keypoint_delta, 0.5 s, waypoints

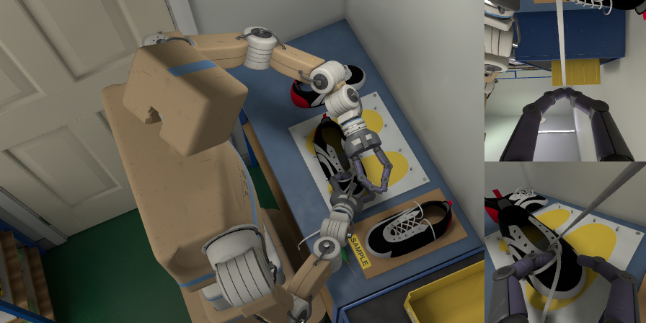R 133 1609 663, 32 46 83, 90 12 -42, 34, tips 0 -25 131, 0 25 131. L 173 1389 547, 35 31 -89, 93 0 37, 0, tips 0 5 147, 0 -7 147. Base. Camera 1660, -11 90 41, 99 12 0

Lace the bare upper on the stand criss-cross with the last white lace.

R500496498503499500495499504t500499499i500500500 L513459470t500487494i500519491 B500500500
